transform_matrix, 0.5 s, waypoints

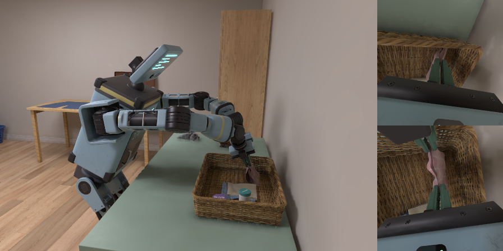R 674 -24 107, 35 36 -86, 93 0 38, 4. L 673 71 107, 38 -9 -92, 92 -1 39, 5. Base. Camera 621 -1301 622, -18 95 -25, 98 19 1
right matrix: -0.136 0.925 0.354 0.674 0.933 -0.001 0.360 -0.024 0.333 0.379 -0.863 0.107; gripper: 0.004
left matrix: 0.046 0.922 0.385 0.673 0.996 -0.010 -0.093 0.071 -0.082 0.387 -0.918 0.107; gripper: 0.005
base: 0.000 0.000 0.000

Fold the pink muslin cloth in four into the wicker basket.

right matrix: -0.135 0.934 0.330 0.640 0.929 0.003 0.370 -0.024 0.344 0.357 -0.868 0.096; gripper: 0.000
left matrix: 0.036 0.929 0.367 0.638 0.997 -0.009 -0.075 0.072 -0.067 0.369 -0.927 0.095; gripper: 0.006
